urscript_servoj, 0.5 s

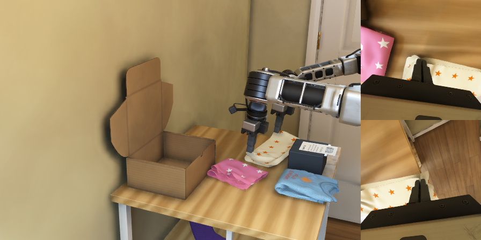R joints 86 36 -101 79 -94 69 35, 544 -195 37, 12 5 -99, 15 -99 -3, 2. L joints 93 11 -113 75 92 -66 73, 518 30 35, 13 -1 -99, 16 -99 3, 2. Torso joints 360. Base. Camera -257 1237 652, 64 -69 -34, -74 -68 0
servoj([1.5025, 0.6318, -1.7655, 1.3799, -1.6357, 1.2071, 0.6176]) # right
rq_move(249) # right
servoj([1.6195, 0.1894, -1.9686, 1.3010, 1.6097, -1.1472, 1.2794]) # left
rq_move(250) # left
set_torso([0.360])
set_base([0.000, 0.000, 0.0000])

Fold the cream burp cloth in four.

servoj([1.4713, 0.5284, -1.7723, 1.2043, -1.5754, 1.2849, 0.5325]) # right
rq_move(255) # right
servoj([1.5444, 0.1191, -1.9343, 1.0807, 1.7040, -1.2281, 1.1044]) # left
rq_move(251) # left
set_base([0.000, 0.000, 0.0003])
